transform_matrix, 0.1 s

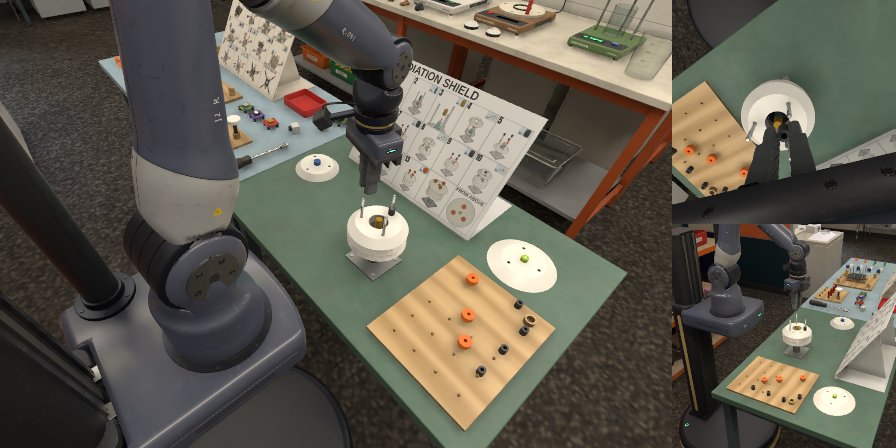R 393 26 211, -1 -1 -100, 26 96 -1, 13. Base. Camera 11 -330 644, 45 52 -72, 77 -64 2
matrix: -0.965 0.262 -0.010 0.393 0.262 0.965 -0.008 0.026 0.008 -0.011 -1.000 0.211; gripper: 0.013
base: 0.000 0.000 0.000

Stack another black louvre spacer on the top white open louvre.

matrix: -0.965 0.263 -0.011 0.391 0.263 0.965 -0.002 0.034 0.010 -0.005 -1.000 0.210; gripper: 0.009
